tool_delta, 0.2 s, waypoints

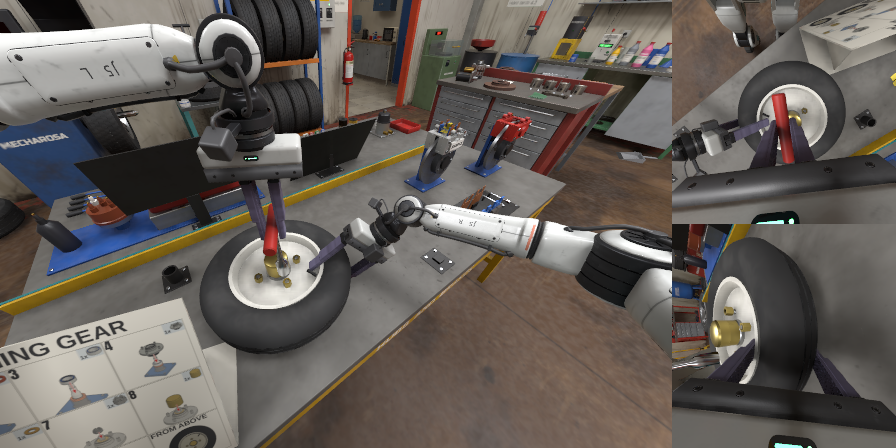R -18 490 344, -70 71 -9, 71 70 9, 94. L -115 288 291, -1 100 -2, -99 -1 -14, 21. Base. Head 0 43. Camera 1366, 0 68 73, 100 0 0

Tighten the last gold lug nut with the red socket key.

R500500500500500500490 L477512481500500516479 B500500500 E500500
